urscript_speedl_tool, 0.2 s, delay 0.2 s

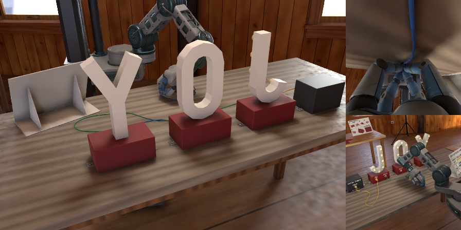R -61 572 1322, -55 71 44, -83 -50 -24, 3, tips 0 -16 154, 15 0 154, 0 6 157, -10 0 157. Base. Camera 599, -1 47 88, 100 3 0

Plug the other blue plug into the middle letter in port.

speedl(in_tool([0.009, 0.028, -0.028, -0.11, 0.31, -0.27]), a=5)
rq_move(255)
set_thumb([0.000, -0.035, 0.025])
set_index([0.050, 0.000, 0.040])
set_middle([0.000, 0.045, 0.050])
set_ring([-0.050, 0.000, 0.050])
set_base([0.000, 0.000, 0.00])
